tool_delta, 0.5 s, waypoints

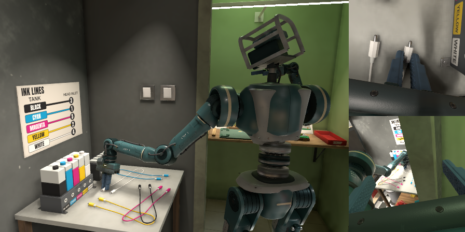R 478 6 1373, -97 14 -21, -21 0 98, 110. L -332 554 1080, -12 96 -24, -89 1 46, 12. Base. Camera 570, 0 18 98, 100 -1 0

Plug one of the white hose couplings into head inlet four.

R500500500 L502474440474488506488
